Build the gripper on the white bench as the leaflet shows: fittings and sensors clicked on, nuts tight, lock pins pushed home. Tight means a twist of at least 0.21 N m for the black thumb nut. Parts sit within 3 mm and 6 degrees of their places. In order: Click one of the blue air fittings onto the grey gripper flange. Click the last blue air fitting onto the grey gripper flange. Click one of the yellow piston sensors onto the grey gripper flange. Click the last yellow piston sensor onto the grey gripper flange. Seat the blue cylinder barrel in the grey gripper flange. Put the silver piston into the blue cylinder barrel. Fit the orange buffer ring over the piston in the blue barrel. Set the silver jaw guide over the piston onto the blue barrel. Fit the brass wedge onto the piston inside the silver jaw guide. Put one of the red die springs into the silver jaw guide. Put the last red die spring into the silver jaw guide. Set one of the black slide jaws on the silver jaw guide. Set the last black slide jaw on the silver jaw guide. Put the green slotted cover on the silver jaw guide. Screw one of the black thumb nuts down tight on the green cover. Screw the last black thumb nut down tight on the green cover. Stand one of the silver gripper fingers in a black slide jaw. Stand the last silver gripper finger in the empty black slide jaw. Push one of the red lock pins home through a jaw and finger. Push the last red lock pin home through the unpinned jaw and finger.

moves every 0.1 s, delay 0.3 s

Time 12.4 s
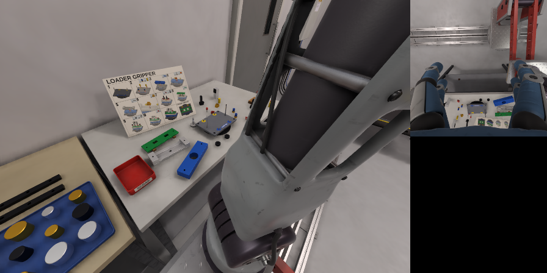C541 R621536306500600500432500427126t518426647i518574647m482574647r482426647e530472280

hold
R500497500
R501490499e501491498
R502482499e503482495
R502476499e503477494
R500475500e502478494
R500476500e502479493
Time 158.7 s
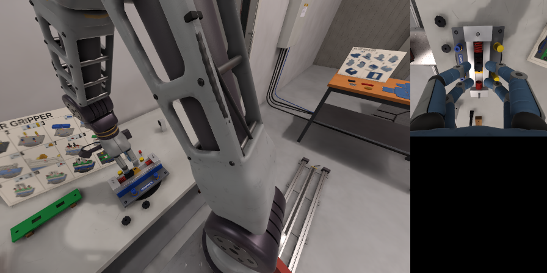C541 R427608331502600501426501567025t518479647i518520647m482518646r482482647e484479297

R540504533500502500500
R542509535500502500500
R543509534
R543510535500501499500
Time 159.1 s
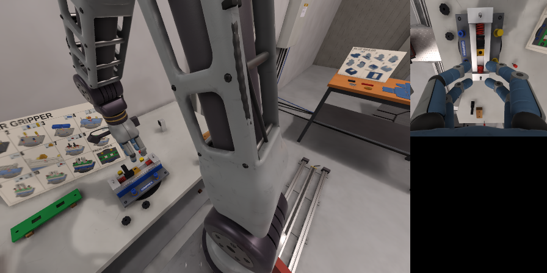C541 R436601339502600501426501568025t518479647i518521646m482520646r482480646e492476296

R543510534500502499500
R543510534
R543510534501501500500
R542510535501501500500
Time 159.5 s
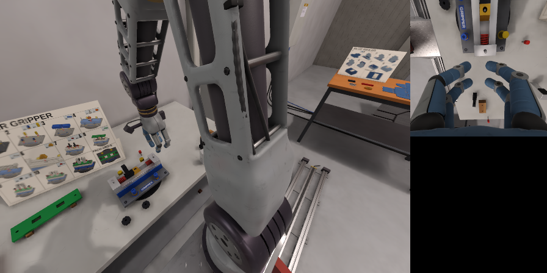C541 R453605353501600500428501569025t518479647i518521646m482520646r482480646e497476302

R543510535500502500500
R543510535
R542510534500501499500
R541511533501501499500
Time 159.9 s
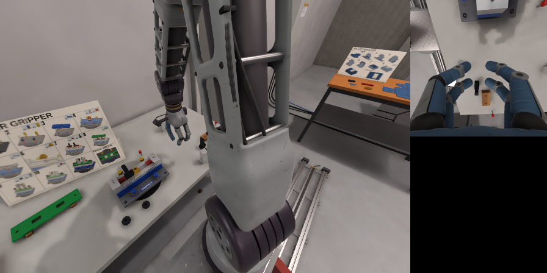C541 R471609368501600500429501571025t518479647i518521646m482520646r482480646e501478310

R538514531501502499500
R528519522
R515523513
R506516505500500500500
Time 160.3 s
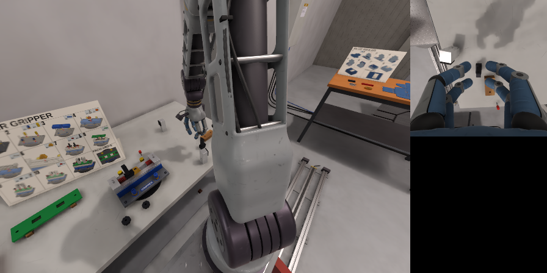C541 R489613382501600499431501572025t518479647i518521646m482520646r482480646e506481320

hold
hold
R499500500
hold
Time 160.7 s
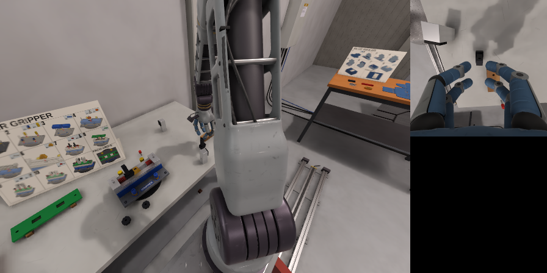C541 R497621389501600499432501573025t518479647i518521646m482520646r482480646e508486329

hold
R499496499500511500500
R498493498500524500500
R497494498501538500500
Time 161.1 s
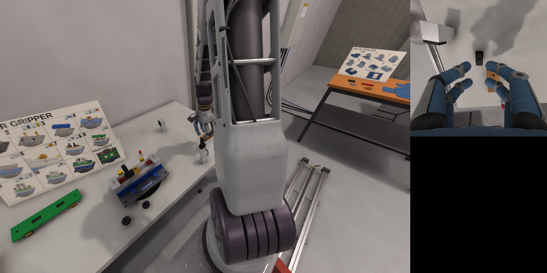C541 R497621389501600499432501573025t518479647i518521646m482520646r482480646e508486329

R496498497500548500500
R496499497500554500500
R496500497500555500500
R496500497500555500500
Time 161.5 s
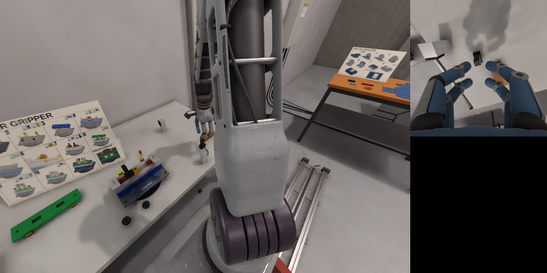C541 R496619388501600500466501594025t518479647i518521646m482520646r482480646e508485328

R496500497500555500500
R496500496501555499500
R496500496501555499500
R496499497501555500500
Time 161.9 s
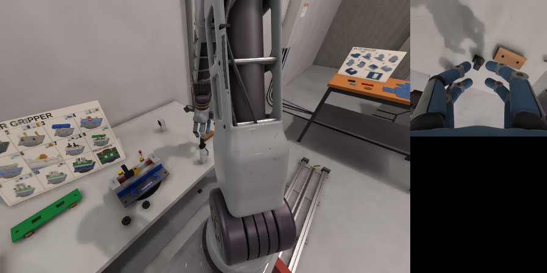C541 R494619387500600499543501590025t518479647i518521646m482520646r482480646e508484327

R496499498500555500500
R496500497500555500500
R496500497500555500500
R496500497501555500500
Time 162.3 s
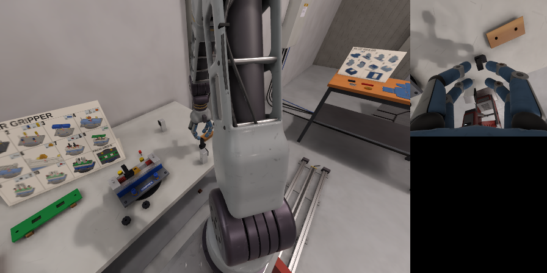C541 R493619385501600500595499533025t518479647i518521646m482520646r482480646e507484326

R495501497501553500500
R496504497500544500500
R498507498500532500500
R499506499500517500500
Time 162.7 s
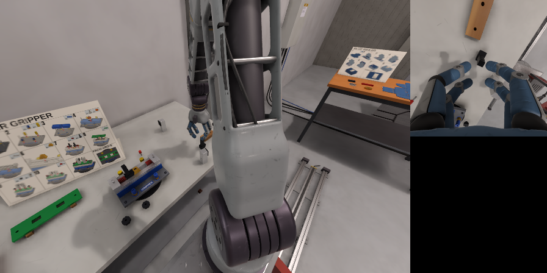C541 R491619384501600500590499456025t518479647i518521646m482520646r482480646e506484325

R499502499500506500500
R500500500
hold
hold
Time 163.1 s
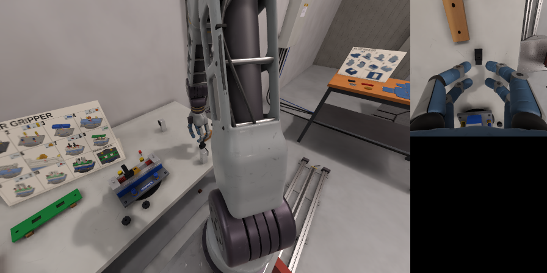C541 R490621383501600499566499425025t518479647i518521646m482520646r482480646e505484326

hold
R500510500
R500519501501500500500
R500520501
R500513500
R500507500
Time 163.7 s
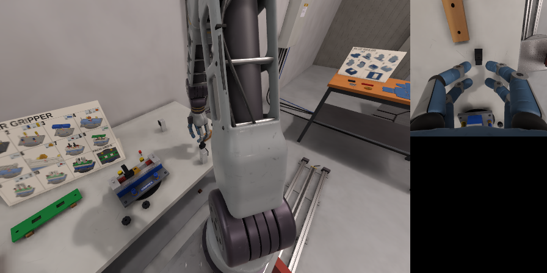C541 R490622384501600500566499425025t518479647i518521646m482520646r482480646e505485327

hold
hold
Rt500502500i500499500m500499500r500501500
Rt500505500i500496500m500496500r500505500
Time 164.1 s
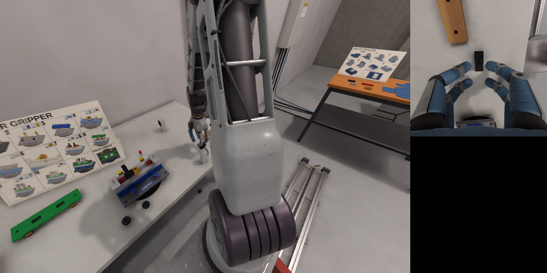C541 R490628384501600500566500425025t518479647i518521646m482520646r482480646e504488331

Rt500505500
Rt500505500i500496500m500496500r500505500
Rt500505500i500496500m500496500r500505500
Rt500505500i500496500m500496500r500505500
Rt500505500i500496500m500496500r500505500
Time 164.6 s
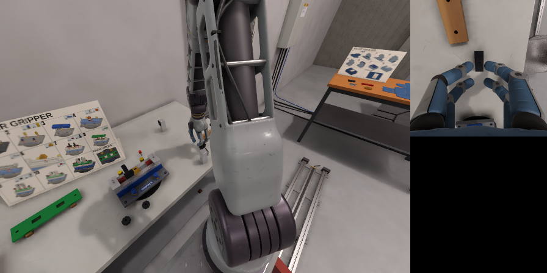C541 R490628384501600500566500425018t518484647i518518646m482517646r482484646e504488331

Rt500501500i500501500m500496500r500505500
Ri500501500m500496500r500505500
Rt500500499m500496500r500505500
Rm500496500r500505500
